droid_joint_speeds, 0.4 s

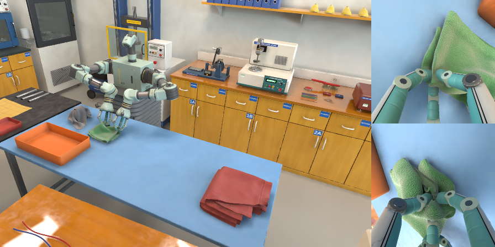R joints 101 0 -107 106 -142 90 114, 493 97 43, 50 9 -86, -77 49 -40, 10, tips 0 -10 146, 11 7 145, -14 7 145. L joints 99 53 -108 131 -146 82 31, 493 218 41, 50 -8 -86, 73 -49 47, 6, tips 0 13 145, 7 -3 146, -11 -6 144. Torso joints 247. Base. Camera 1618 1227 940, -79 -36 -50, -45 89 5

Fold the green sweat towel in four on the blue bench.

[0.00, 0.01, 0.00, 0.01, 0.00, 0.00, 0.00, 0.96, 0.000, -0.041, 0.034, 0.042, 0.024, 0.054, -0.039, 0.023, 0.048, 0.00, -0.01, 0.00, 0.00, 0.00, 0.00, 0.00, 0.76, 0.000, 0.000, 0.000, 0.000, 0.000, 0.000, 0.000, 0.000, 0.000, 0.000, 0.000, 0.000, 0.000]
